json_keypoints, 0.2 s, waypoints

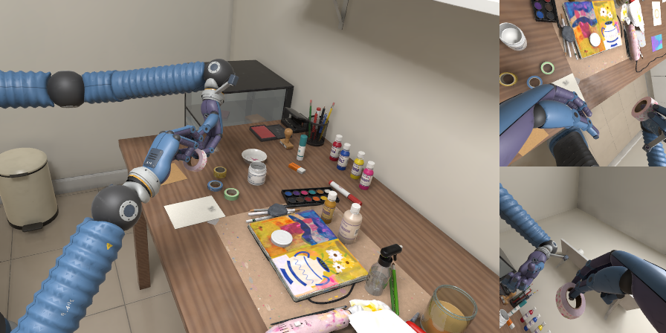R 806 -249 1018, 85 41 -34, 21 33 92, 6, tips 15 32 144, 24 53 143, 6 53 142, -9 36 58. L 836 -129 968, -82 -53 -22, -38 22 90, 24, tips 15 -23 144, 23 -61 142, 6 -61 142, -10 -62 137. Camera 561 -953 1453, 41 74 -53, 90 -43 10
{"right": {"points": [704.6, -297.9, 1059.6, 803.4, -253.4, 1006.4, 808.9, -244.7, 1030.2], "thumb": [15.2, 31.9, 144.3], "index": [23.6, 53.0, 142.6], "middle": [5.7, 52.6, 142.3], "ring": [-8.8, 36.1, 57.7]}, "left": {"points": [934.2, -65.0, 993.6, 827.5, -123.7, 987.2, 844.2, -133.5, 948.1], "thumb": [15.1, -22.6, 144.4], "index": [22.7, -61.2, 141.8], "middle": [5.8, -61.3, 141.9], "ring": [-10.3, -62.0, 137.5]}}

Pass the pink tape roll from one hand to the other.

{"right": {"points": [674.2, -278.9, 1054.7, 775.3, -223.5, 1019.9, 776.0, -216.7, 1038.6], "thumb": [16.2, 46.2, 143.2], "index": [21.6, 43.9, 139.0], "middle": [6.1, 44.4, 138.7], "ring": [-8.8, 36.2, 57.7]}, "left": {"points": [923.0, -87.0, 980.5, 817.6, -147.3, 992.4, 829.4, -159.8, 951.7], "thumb": [14.2, -20.9, 144.6], "index": [22.9, -60.8, 142.3], "middle": [5.8, -60.8, 142.2]}}
